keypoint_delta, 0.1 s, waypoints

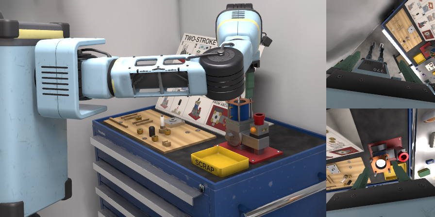R 193 385 1391, -1 100 0, 56 1 -83, 65. L -304 80 1588, 0 100 0, 93 0 -38, 110. Base. Camera 558, -2 29 96, 100 6 0

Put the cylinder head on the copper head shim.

R492475510500500502499500501 L499500500501500500501500500 B499499500
